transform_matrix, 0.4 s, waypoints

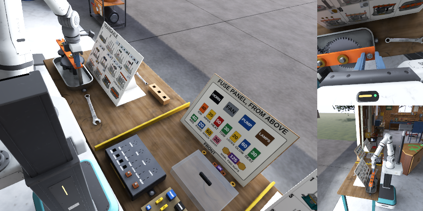R 306 -251 166, 0 1 -100, -100 5 0, 26. Base. Camera -583 -52 774, 52 -47 -71, -56 -82 13
matrix: -0.046 -0.999 0.000 0.306 -0.999 0.046 0.006 -0.251 -0.006 0.001 -1.000 0.166; gripper: 0.026
base: 0.000 0.000 0.000

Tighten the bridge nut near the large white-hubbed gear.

matrix: -0.064 -0.998 0.000 0.306 -0.998 0.064 0.007 -0.251 -0.007 0.001 -1.000 0.166; gripper: 0.000
